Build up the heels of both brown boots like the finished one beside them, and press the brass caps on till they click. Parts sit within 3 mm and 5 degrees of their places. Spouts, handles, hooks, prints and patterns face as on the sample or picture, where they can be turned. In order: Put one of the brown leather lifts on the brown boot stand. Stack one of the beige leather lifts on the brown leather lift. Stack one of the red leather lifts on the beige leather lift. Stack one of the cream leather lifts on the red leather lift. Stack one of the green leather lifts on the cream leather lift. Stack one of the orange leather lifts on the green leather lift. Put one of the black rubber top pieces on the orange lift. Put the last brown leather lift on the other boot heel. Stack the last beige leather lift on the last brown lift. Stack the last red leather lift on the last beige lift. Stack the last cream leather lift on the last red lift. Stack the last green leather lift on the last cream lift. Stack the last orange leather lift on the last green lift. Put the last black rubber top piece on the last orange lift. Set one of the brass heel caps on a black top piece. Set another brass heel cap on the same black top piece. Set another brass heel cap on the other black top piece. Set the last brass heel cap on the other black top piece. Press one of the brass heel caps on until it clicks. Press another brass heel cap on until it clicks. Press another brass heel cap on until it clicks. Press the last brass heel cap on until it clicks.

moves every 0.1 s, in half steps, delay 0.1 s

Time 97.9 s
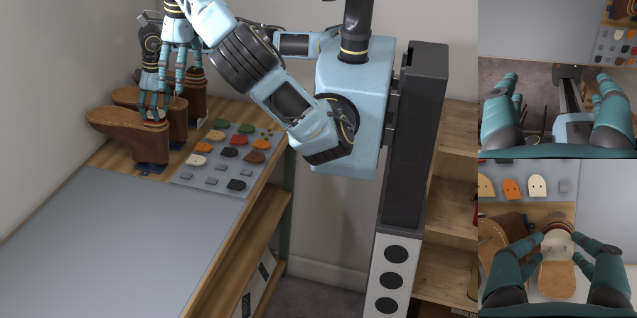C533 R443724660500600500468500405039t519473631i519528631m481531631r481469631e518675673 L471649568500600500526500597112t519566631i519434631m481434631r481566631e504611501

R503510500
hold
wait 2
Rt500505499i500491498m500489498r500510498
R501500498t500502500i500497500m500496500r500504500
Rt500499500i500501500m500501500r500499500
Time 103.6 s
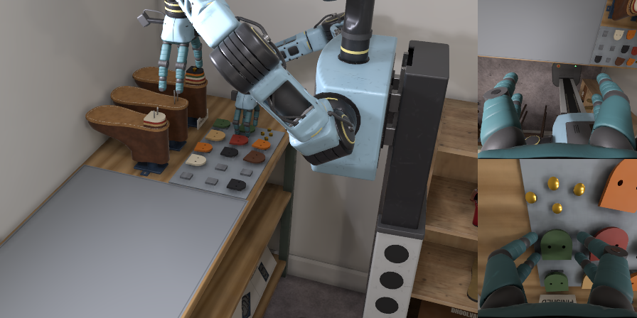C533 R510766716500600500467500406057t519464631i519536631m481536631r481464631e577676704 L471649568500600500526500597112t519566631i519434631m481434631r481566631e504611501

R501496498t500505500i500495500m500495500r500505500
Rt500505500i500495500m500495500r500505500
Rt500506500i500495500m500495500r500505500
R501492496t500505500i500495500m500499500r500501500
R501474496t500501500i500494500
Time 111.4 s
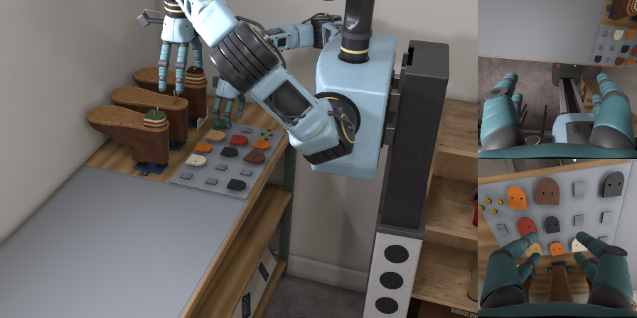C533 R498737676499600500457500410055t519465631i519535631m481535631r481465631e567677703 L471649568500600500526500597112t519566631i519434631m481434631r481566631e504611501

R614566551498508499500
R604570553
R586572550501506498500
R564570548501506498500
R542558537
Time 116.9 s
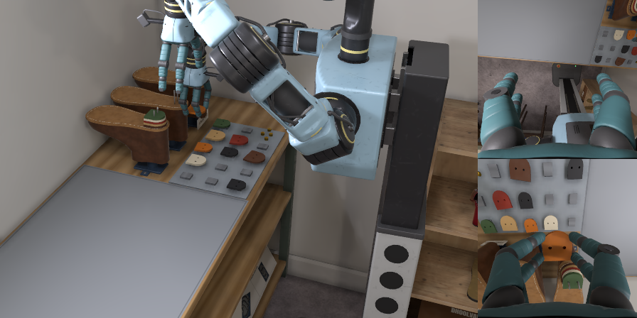C533 R470718659501600500466500406033t519476630i519524631m481529631r481471631e539679693 L471649568500600500526500597112t519566631i519434631m481434631r481566631e504610501

R419478482
R444486490
R470494496
R486496498
hold
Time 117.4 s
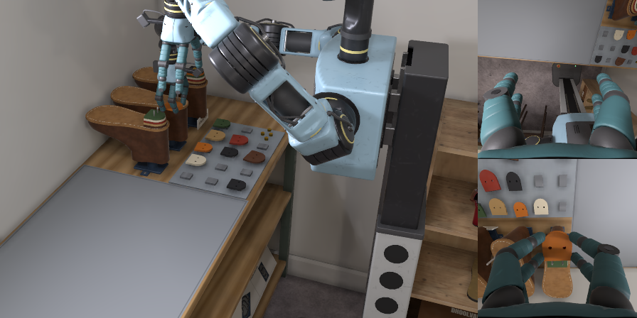C533 R456714656501600500467500406033t519476630i519524631m481529631r481471631e526675683 L471649568500600500526500597112t519566631i519434631m481434631r481566631e504610501

hold
hold
R503500500
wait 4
R503500500
hold
hold
R484500507
R464500515
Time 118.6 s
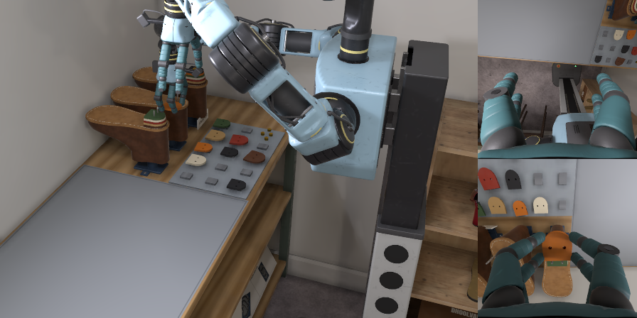C533 R456715656500600500467500406033t519476630i519524631m481529631r481471631e526675682 L471649568500600500526500597112t519566631i519434631m481434631r481566631e504610501

R444500521
R435502524
R444508521
R459514515
R478520508
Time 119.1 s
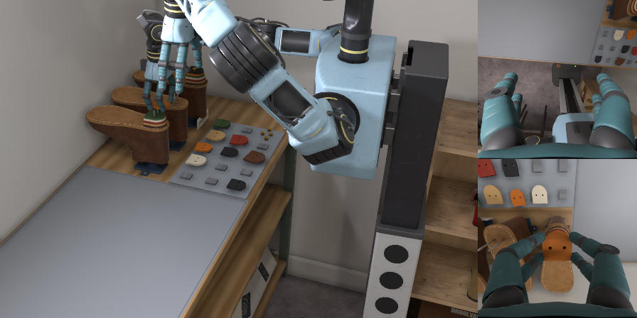C533 R446715659501600500467500406033t519476630i519524631m481529631r481471631e520672676 L471649568500600500526500597112t519566631i519434631m481434631r481566631e504610501

R491522505
R499524502
R502524501
R503524500
R503522500
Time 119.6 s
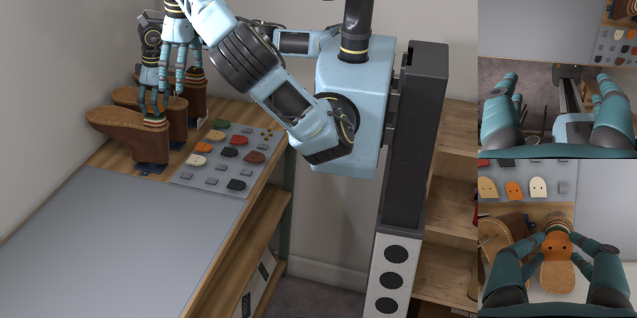C533 R443720660500600500467500406033t519476630i519524631m481529631r481471631e518673673 L471649568500600500526500597112t519566631i519434631m481434631r481566631e504610501

R503516500
hold
hold
hold
hold
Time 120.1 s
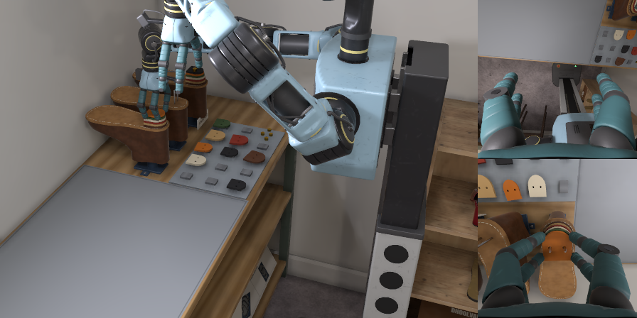C533 R443723661500600501467500406033t519476630i519524631m481529631r481471631e518674673 L471649568500600500526500597112t519566631i519434631m481434631r481566631e504610501

Rt500504499i500494498m500493499r500507499
R501500498t500501500i500501500m500501500r500501500
Rt500498500i500502500m500502500r500498500
R504496498t500496500i500504500m500504500r500496500
R508480496t500492500i500508500m500505500r500493500
R518462494
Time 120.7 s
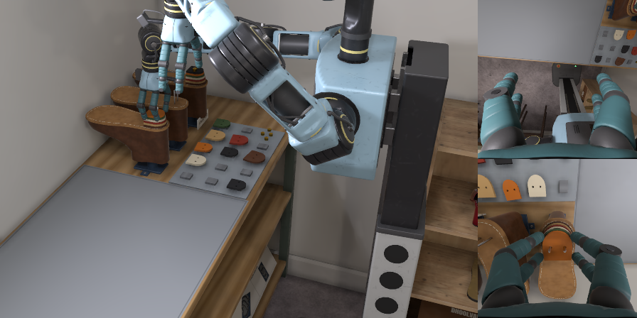C533 R443723660500600501467500406040t519472630i519528631m481532631r481469631e518674673 L471649568500600500526500597112t519566631i519434631m481434631r481566631e504610501

R551462480i500505500m500501500r500499500
R588474466i500502500
R617498457
R632518451
R632542448
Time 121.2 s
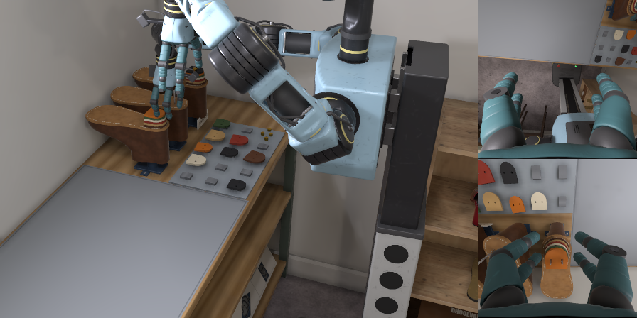C533 R455718655499600501467500406051t519467631i519533631m481534631r481466631e525676681 L471649568500600500526500597112t519566631i519434631m481434631r481566631e504610501

R627560447
R622574448
R619580448
R617584447
R616586448
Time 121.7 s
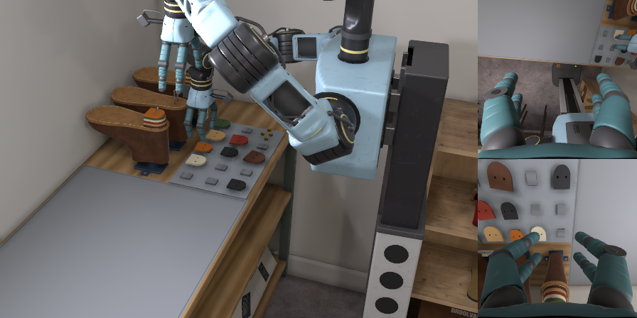C533 R479730646499600501467501406051t519467631i519534631m481534631r481466631e539684690 L471649568500600500526500597112t519566631i519434631m481434631r481566631e504610501

R613590448
R608592452
R590594458
R568590465
R542576478
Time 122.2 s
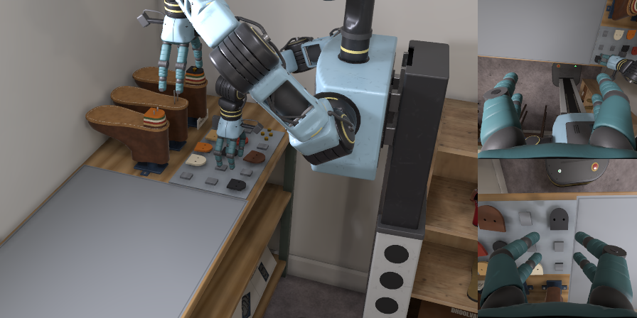C533 R499748637500600501467501406051t519467631i519534631m481534631r481466631e549691693 L471649568500600500526500597112t519566631i519434631m481434631r481566631e504610501

R524556486
hold
R505516497
hold
hold
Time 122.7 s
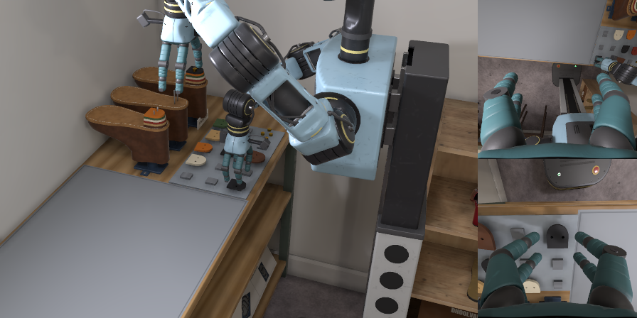C533 R503757634500600500467500406051t519467631i519534631m481534631r481466631e552695692 L471649568500600500526500597112t519566631i519434631m481434631r481566631e504610501

hold
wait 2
R500512500
R500528500
R500540500
R501542498e498508496
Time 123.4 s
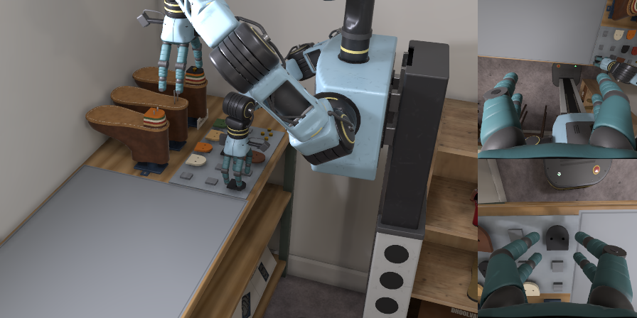C533 R503760634500600500467500406051t519467631i519534631m481534631r481466631e552696692 L471649568500600500526500597112t519566631i519434631m481434631r481566631e504610501

R501536498
R503528500
R501518498
hold
hold
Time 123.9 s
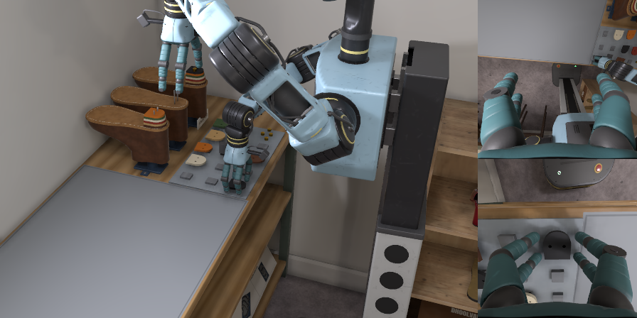C533 R502766634500600500467500406051t519467631i519534631m481534631r481466631e552697691 L471649568500600500526500597112t519566631i519434631m481434631r481566631e504611501

hold
hold
R502498501t500504501i500495500m500495500r500505500
R502496501
Rt500505500i500495500m500495500r500505500
Rt499505500i500495500m500495500r500505500
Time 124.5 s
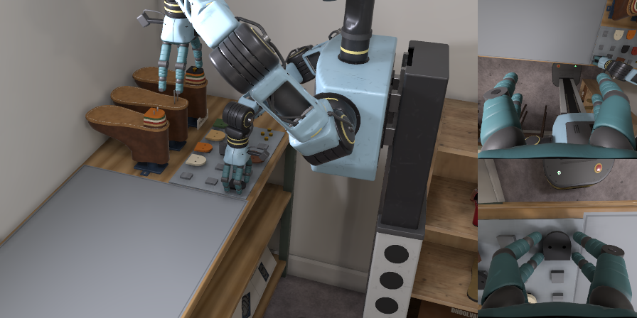C533 R502766634500600500467500406044t519470631i519530631m481531631r481470631e552698691 L471649568500600500526500597112t519566631i519434631m481434631r481566631e504611501

R501498498t499505500i500495500m500495500r500505500
R501494498t500505500i500495500m500499500r500501500
R501474498t500505500i500495500r500499500
R496450502t500501500i500499500m500498500r500501500
R478422511t500503499i500494498m500492498r500508498
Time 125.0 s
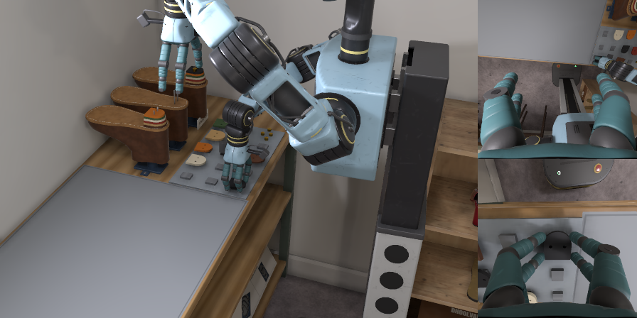C533 R502764634500600500467500406033t519476631i519525632m481529632r481471631e552697691 L471649568500600500526500597112t519566631i519434631m481434631r481566631e504611501

R455402523t500507498i500489497m500487497r500512497
R436390533t500509497i500487496m500485496r500514497
R424384538i500487496m500485496
R417382540r500513497
R416380542
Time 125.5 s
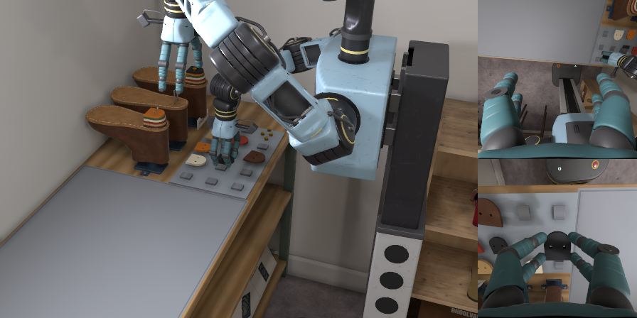C533 R492745639500600500467500406029t519478630i519523631m481527631r481474631e548691693 L471649568500600500526500597112t519566631i519434631m481434631r481566631e504611501

R413380542
R410384542
R402394546
R395408548
R394426547
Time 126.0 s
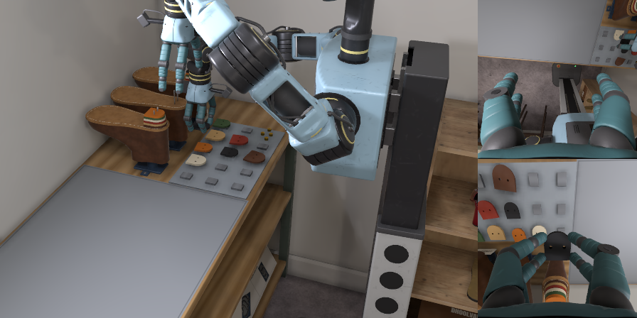C533 R474723648501600500467500406029t519478630i519523630m481526631r481474631e538683690 L471649568500600500526500597112t519566631i519434631m481434631r481566631e504611501

R400446542
R421466533
R444480524
R467490514
hold
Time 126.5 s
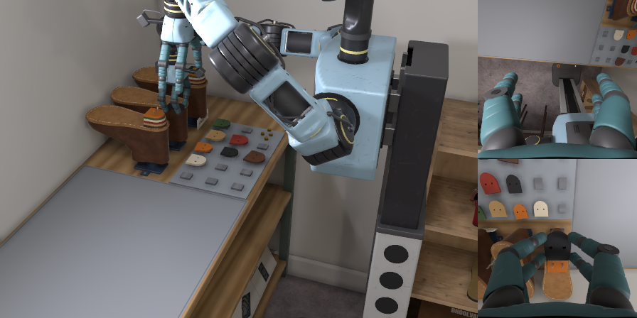C533 R457715655501600500467500406029t519478630i519523630m481526631r481474631e527676683 L471649568500600500526500597112t519566631i519434631m481434631r481566631e504611501

hold
hold
hold
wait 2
R486500504
R467500512500498500500
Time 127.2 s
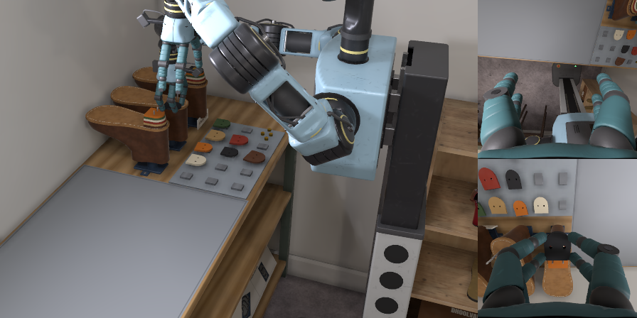C533 R456715656500600500467500406029t519478630i519523630m481526631r481474631e526676683 L471649568500600500526500597112t519566631i519434631m481434631r481566631e504611501

R446498518
R438500521
R442506520
R456512515
R474518510
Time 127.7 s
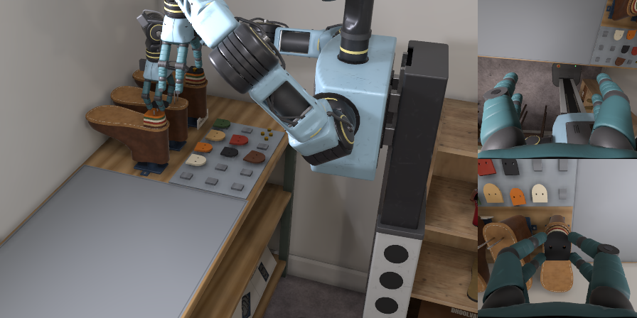C533 R446715659501600500468500405029t519478630i519523630m481526631r481474631e520673676 L471649568500600500526500597112t519566631i519434631m481434631r481566631e504611501

R488520505
R496520502
R500520500
R502520501
R503518500
